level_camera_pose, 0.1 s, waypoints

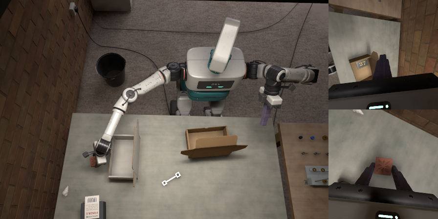R -399 1500 299, -36 93 -10, -28 0 96, 59. L 489 1148 413, 1 82 -57, 11 -57 -82, 0. Base. Camera 1518, 1 92 39, 100 -1 0
R400875325464593490472500596059 L622787353501582443511443418000 B500500500

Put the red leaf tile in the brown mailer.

R400874325464593490472500596047 L622787353499582442511443419000 B501500500
